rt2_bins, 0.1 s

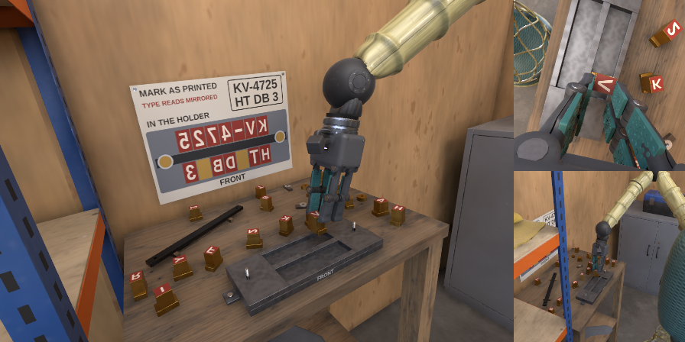R 565 -35 78, -1 26 -97, 100 5 0, 23. Base. Camera 210 240 316, 88 -36 -32, -41 -91 -11

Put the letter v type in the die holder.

0 128 128 125 128 128 128 255 128 128 128
